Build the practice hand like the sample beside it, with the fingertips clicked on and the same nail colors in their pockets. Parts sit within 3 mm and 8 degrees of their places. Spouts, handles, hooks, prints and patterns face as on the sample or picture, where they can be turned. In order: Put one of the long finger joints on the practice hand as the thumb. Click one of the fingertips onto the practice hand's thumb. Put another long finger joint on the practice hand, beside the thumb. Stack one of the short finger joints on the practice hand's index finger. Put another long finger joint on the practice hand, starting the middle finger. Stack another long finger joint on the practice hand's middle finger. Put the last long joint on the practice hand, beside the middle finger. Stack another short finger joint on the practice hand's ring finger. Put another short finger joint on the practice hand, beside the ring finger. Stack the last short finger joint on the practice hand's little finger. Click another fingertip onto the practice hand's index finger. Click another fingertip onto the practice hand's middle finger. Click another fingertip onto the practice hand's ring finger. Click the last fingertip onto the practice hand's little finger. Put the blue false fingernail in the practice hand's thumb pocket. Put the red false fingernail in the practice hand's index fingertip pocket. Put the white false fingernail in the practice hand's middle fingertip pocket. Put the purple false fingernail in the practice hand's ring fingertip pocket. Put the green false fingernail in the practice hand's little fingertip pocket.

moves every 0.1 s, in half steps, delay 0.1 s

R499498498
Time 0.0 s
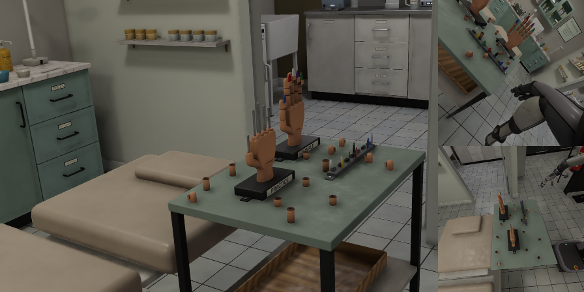C518 R663614643500600500421500561081t513490603i518589604m503590605r489590602e675539565

R496498498
R484496502504498502500
R462492505508496504500
R431488510515492507500
R399482511519490509500
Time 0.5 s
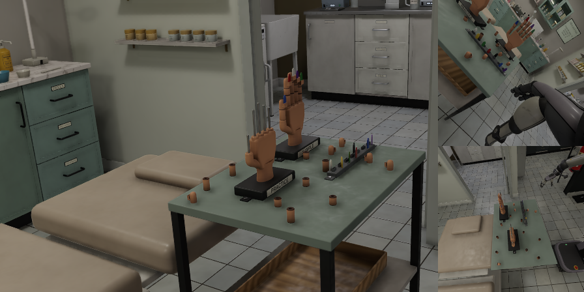C518 R660614644499600501420498560081t513490603i518589604m503590605r489590602e675539565

R369476510522488514500e480498497
R341468506526486516500e478496494
R319460495528486519500e475496493
R300450482531486522500e469494491
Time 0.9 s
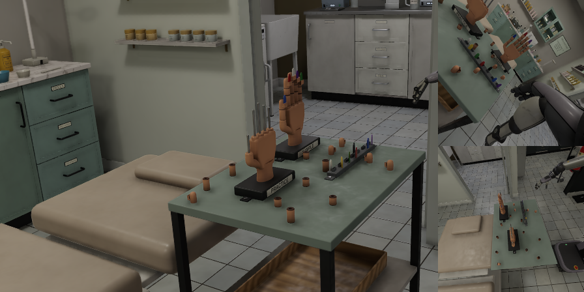C518 R640611647492599513417486554081t513490603i518589604m503590605r489590602e671538564

R289442464529488523500e467494489
R288434453529492523500e469496491
R301424446526500523500e474496491
R326416443522512521500e481498494
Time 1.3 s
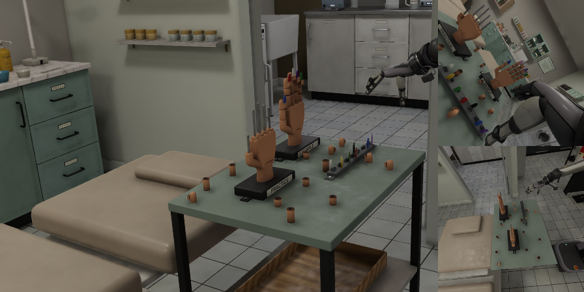C518 R604601643478593529417466544081t513490603i518589604m503590605r489590602e665537562

R359412444513522518500e492500499
R397416446503530510500e502504503
R435422448492532503500e510506507
R466432443481530494500e514506509
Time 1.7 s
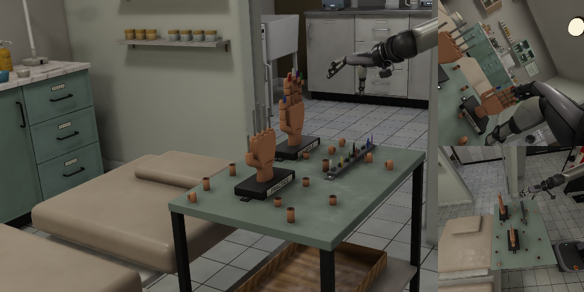C518 R577587634472587541426454548081t513490603i518589604m503590605r489590602e662536561

R485440432472524488500e516504508
R498448418466516483500e516504508
R508452408463506480500e515504507
R514456403462496478500e516504506
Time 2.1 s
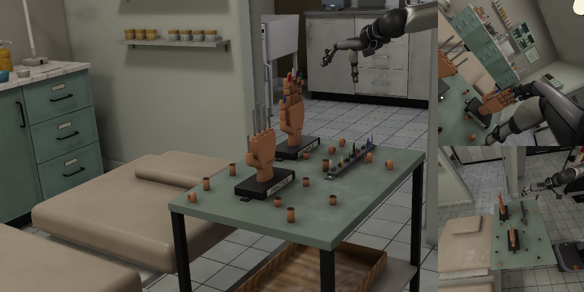C518 R573578625481592534432463564081t513490603i518589604m503590605r489590602e665537562

R518458406465490479500e514502505
R519462413467486482500e511502505
R519466424474484484500e510502503
R517474438479486488500e507502503
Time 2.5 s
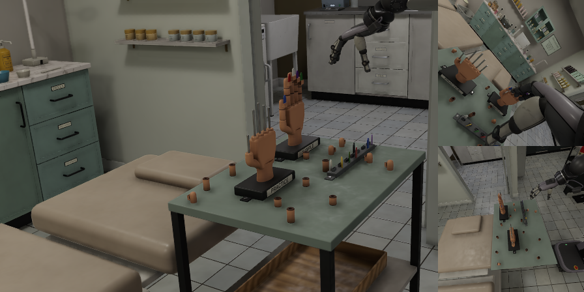C518 R576570607494599511427488568081t513490603i518589604m503590605r489590602e667538563

R514480458486490491500e504502502
R507488475491494494500
hold
hold
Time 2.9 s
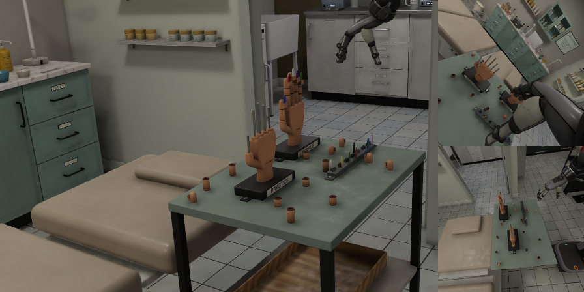C518 R579566598500600500422500563081t513490603i518589604m503590605r489590602e668538563

R500498497
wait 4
R499498496
hold
hold
R499496496 B503499502
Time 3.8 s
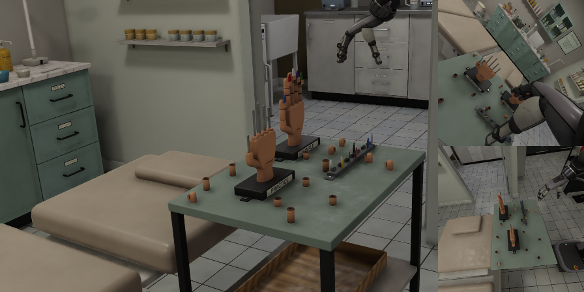C518 R579566598500600500422500563081t513490603i518589604m503590605r489590602e668538563

B511496507
B523492516
B536488524
B546485531
